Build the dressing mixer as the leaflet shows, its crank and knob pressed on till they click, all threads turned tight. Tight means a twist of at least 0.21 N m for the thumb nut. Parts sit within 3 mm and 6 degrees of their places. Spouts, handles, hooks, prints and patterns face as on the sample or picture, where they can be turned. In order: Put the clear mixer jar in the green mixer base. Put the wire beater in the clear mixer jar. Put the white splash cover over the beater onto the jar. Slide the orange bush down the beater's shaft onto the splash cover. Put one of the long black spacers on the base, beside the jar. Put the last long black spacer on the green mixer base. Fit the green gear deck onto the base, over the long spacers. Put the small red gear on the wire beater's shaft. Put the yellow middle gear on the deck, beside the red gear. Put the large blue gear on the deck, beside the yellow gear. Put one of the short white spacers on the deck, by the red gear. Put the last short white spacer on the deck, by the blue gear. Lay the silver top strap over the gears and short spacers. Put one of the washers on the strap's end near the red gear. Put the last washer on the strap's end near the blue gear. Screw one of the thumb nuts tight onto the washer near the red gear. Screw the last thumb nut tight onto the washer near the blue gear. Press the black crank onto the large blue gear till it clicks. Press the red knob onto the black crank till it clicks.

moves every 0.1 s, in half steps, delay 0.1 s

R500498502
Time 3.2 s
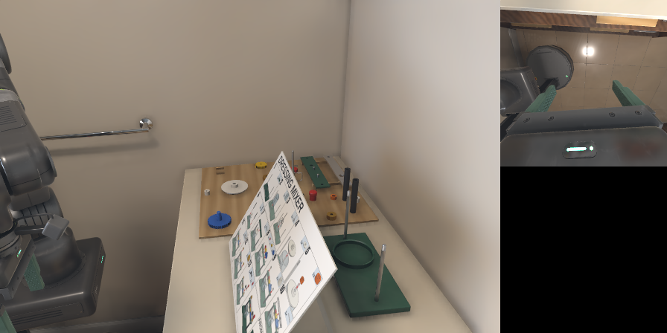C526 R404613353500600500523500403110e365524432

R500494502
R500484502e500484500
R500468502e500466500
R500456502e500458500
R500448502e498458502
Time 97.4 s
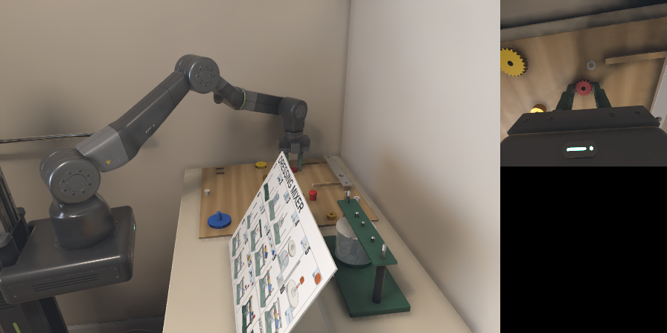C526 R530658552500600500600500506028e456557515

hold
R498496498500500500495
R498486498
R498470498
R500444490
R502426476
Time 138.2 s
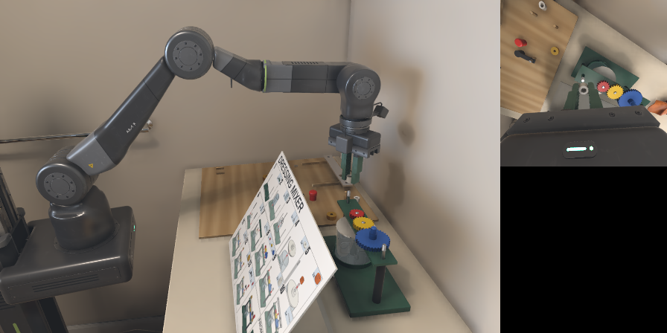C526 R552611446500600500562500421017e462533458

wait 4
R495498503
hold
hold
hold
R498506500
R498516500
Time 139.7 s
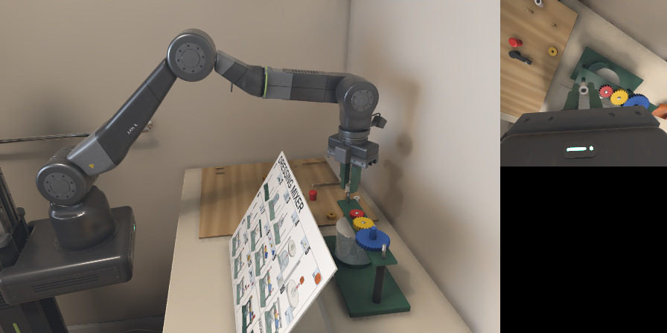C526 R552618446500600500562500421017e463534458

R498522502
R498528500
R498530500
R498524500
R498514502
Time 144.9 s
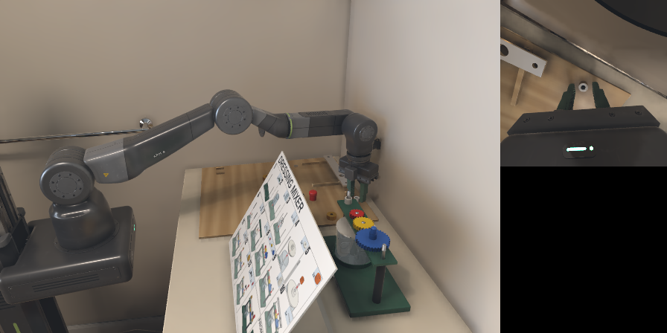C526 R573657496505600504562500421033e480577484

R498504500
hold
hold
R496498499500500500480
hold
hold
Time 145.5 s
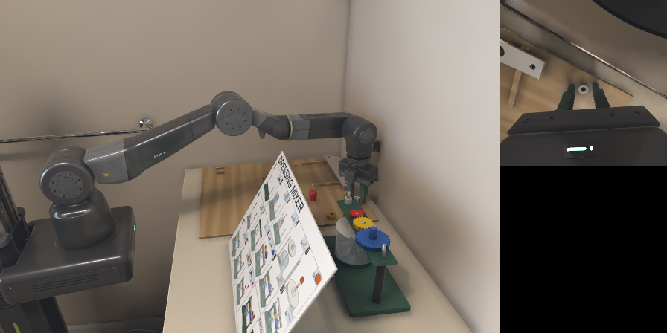C526 R573657496505600504562500421033e480577484

hold
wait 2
R498496498500500500495
R498488498
R496474497
R495452491502498498500
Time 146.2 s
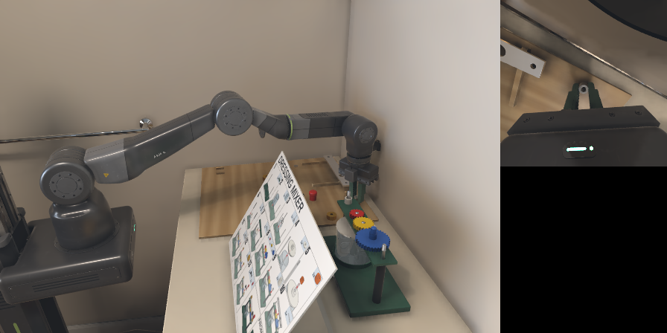C526 R573656496505600504562500421017e480577484

R494436479500494500500
R490436452500488500500
R486442429500482500500
R485446414500478500500
R483450412500478500500
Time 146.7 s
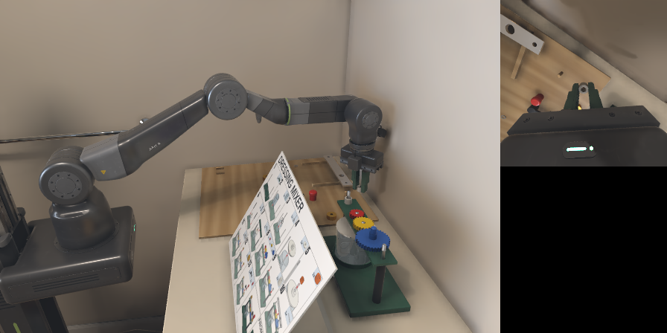C526 R571639481505600505572500430017e477560475

R483452410500478502500
R483450410500478502500
R483450410500476500500
R483450410500476500500
R483452410500478500500
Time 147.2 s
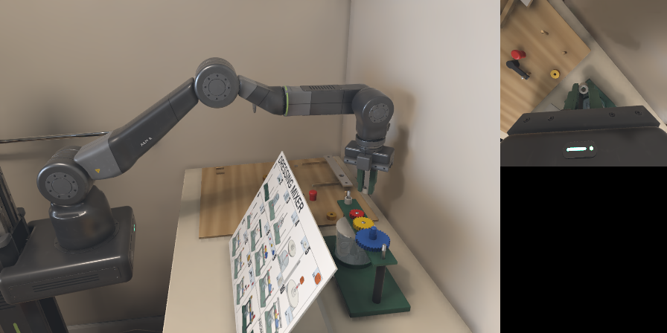C526 R567627458504600506584500446017e474551464

R485450412498478500500
R483450412498478500500
R483452412500478500500
R481458409500476500500
R482464406500476500500
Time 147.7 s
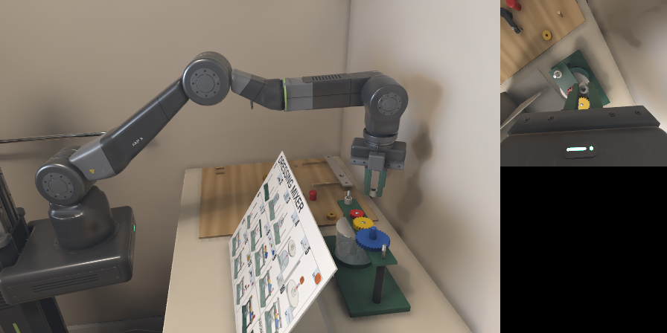C526 R563614433502600507594500465017e471546451

R482472404500478500500
R483480402500478500500
R481488401498478500500
R482496406498478500500
R483498420500480500500
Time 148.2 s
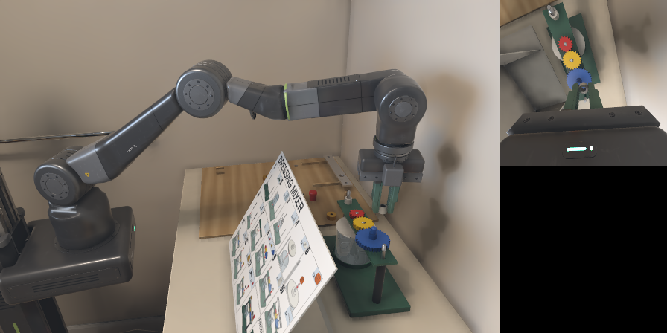C526 R559609406501600507599500487017e471548437

R487502437500486500500
R490508462498492500500
R495512485498496500500
R496508497
hold
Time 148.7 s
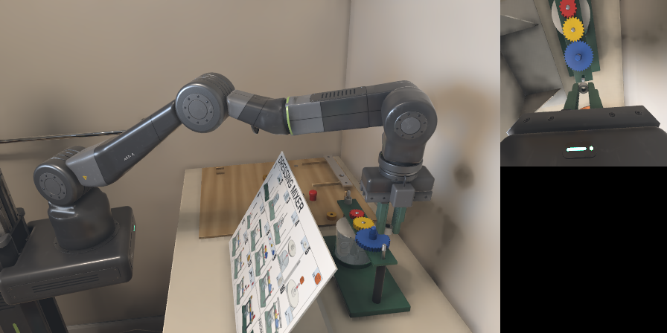C526 R557611394500600507600500497017e472553429

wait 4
R497498504
R497498506
hold
hold
hold
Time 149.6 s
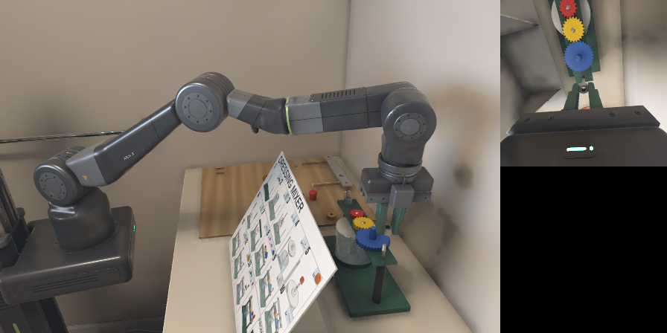C526 R557611394500600507600500497017e472553429

R496506501
R496516501
R498524502
R498530502
R498524502
R496516501
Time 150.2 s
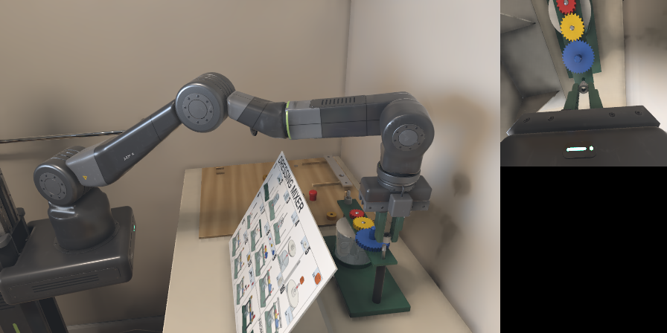C526 R557617394500600507600500497017e472553429

R496516501
R496520501
R498528502
R498530502
R498524502
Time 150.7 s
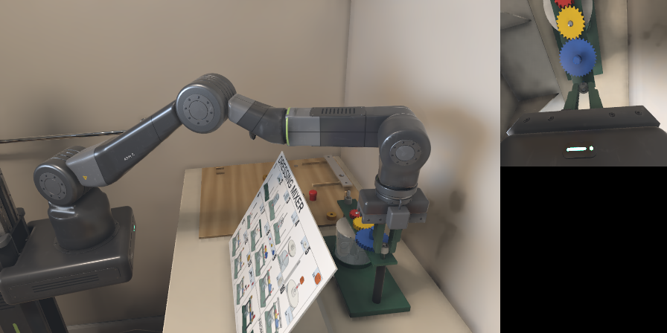C526 R556624394500600507600500497017e473554429

R498512502
hold
hold
R498500502500500500511
hold
hold
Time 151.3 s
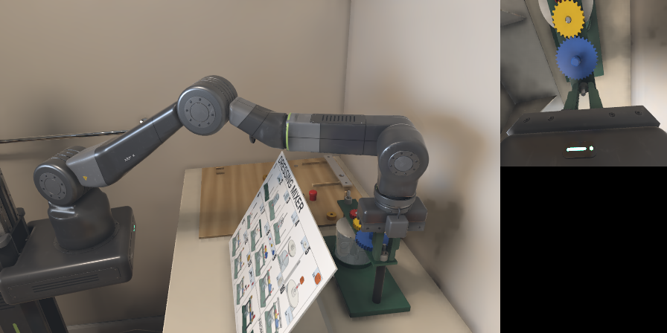C526 R557626394500600507600500497017e473554429

hold
hold
hold
R498490502
R498480502
R495460503
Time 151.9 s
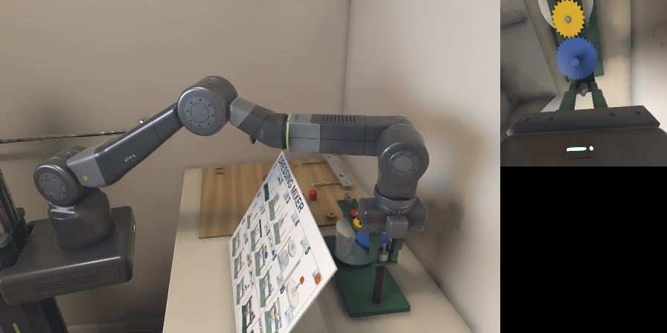C526 R557626394500600507600500497028e473554429

R495438503
R496426513
R492430533502498500500
R488448559
R484474582502498500500
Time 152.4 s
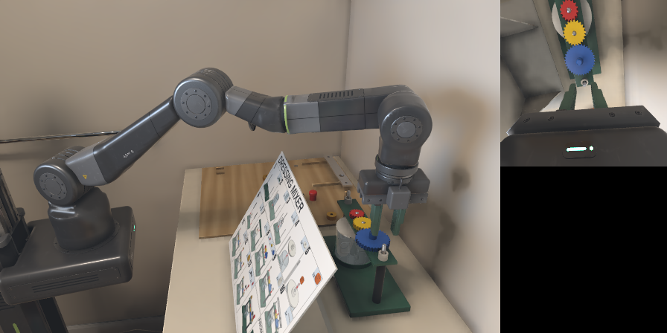C526 R556611397500600507600500497028e471549431

R481494596502498500500
R482506602502498500500
R482510604502498498519
R482512604504498499500
R482510604504498501500
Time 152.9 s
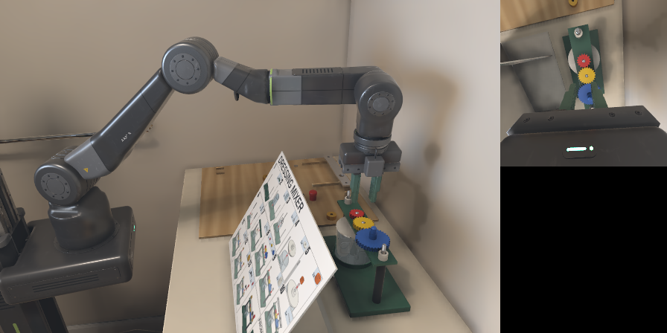C526 R552610423500600509600500499028e464536444

R484512605502498500500
R486516605502496498500
R490518604504496499500
R494520603504498499500
R498522603502498498500
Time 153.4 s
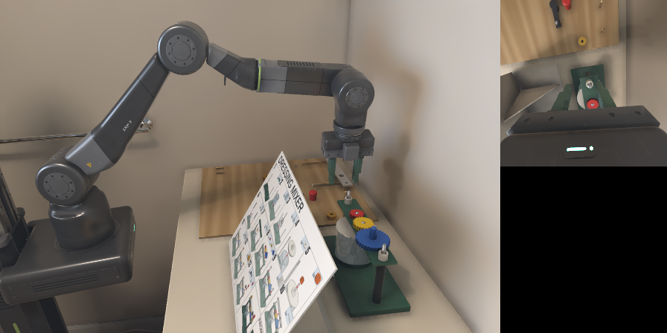C526 R549614452500599512600499502047e460530457

R505524602503498496500
R507528601505498497500
R511530599505496497500
R515530598503496496500
R518534596503498496500
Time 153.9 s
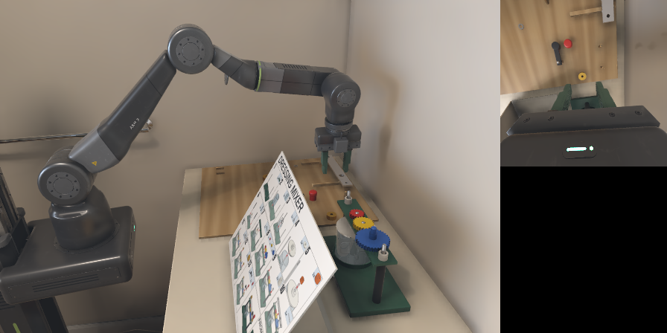C526 R550622480502599515600497504047e461533470

R522536595505498495500
R526536594505498495500
R527538592503498494500
R529540592503498494500
R529538592503496492500
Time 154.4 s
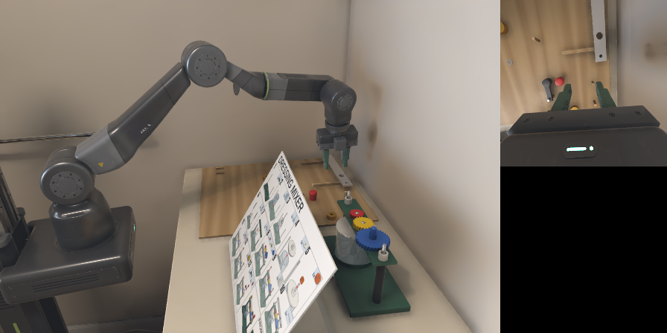C526 R557632506506598518600493506047e466545483

R529538590505496493500
R529538590505498495500
R528538584503498494500
R523534575503498494500
R515528551
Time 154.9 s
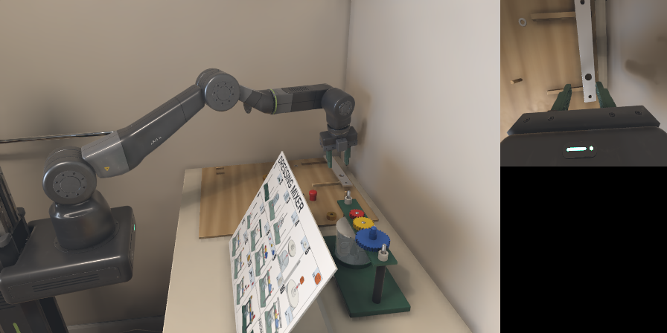C526 R567644534510597521599487509047e472571499

R506524525
R503516509
R500506500
hold
hold
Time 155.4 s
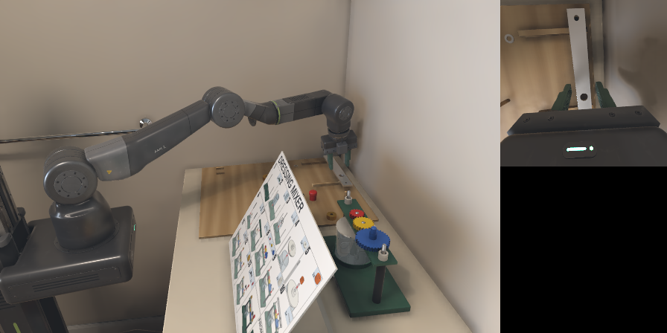C526 R568649540511597522599487509047e473578501

hold
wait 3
R497498495
R497498493
hold
hold
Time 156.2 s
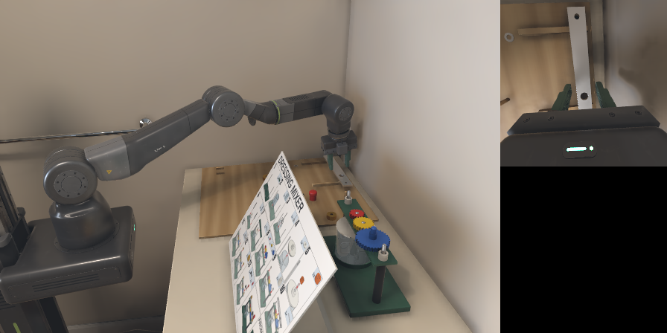C526 R568649539511597522599487509047e473577500

hold
R498502498500498498500
R498508498
R500518498
R500524498
R498520498
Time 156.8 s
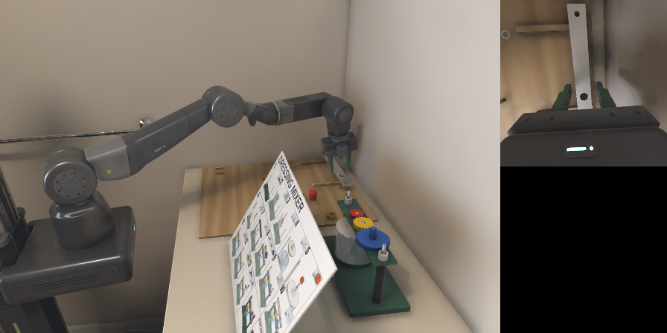C526 R569651539512597522598486510047e474578500

R496512497
hold
R498500498
R498498498500500498475
hold
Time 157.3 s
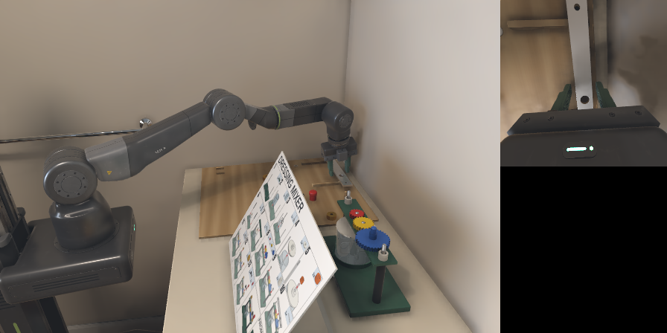C526 R569655539512597522598486510047e474579500

hold
hold
hold
hold
hold
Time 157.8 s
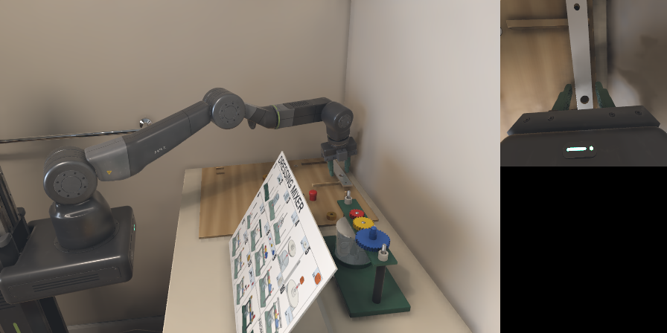C526 R569655539513597522598485510034e474578500

hold
R498496500
R498486500
R497472495
R488454486502500502500
R479440472
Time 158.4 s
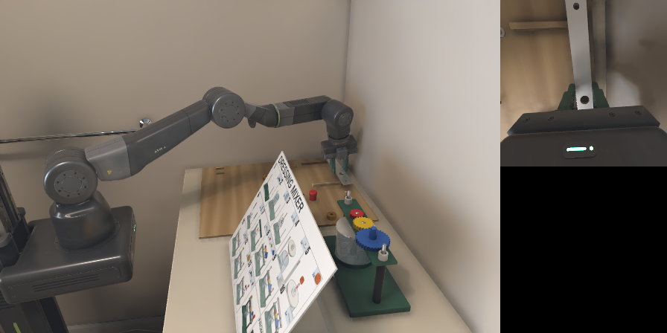C526 R569653539512597522598485510031e473577500

R467430454499500504500
R456428440499500508500
R451430433500500510500
R451430431500500510500
R452432429499500508500
